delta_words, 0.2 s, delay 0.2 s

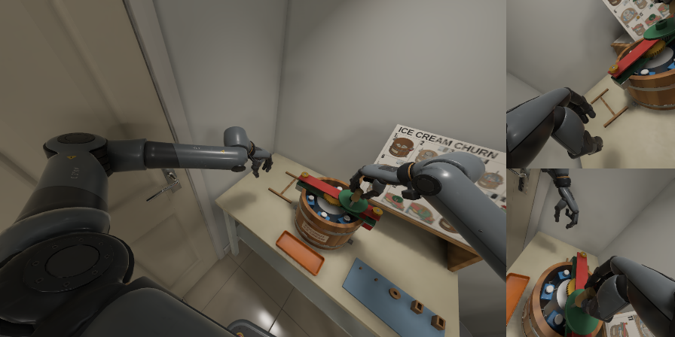R 348 427 355, -4 100 5, -43 -7 90, 13, tips 17 31 123, 25 63 125, 6 58 124, -14 42 57. L 35 481 510, 2 100 1, -71 2 -70, 36, tips 17 -21 123, 26 -73 125, 6 -73 125, -13 -41 66. Base. Camera 741, 0 67 74, 100 0 0

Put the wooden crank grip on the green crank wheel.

R right 1 down 7 near 1 tipaway 0 close 13t502514496i499493498m500494497r500499501 L right 0 open 1t500500500i500500500m500500500r500500500 B500500500
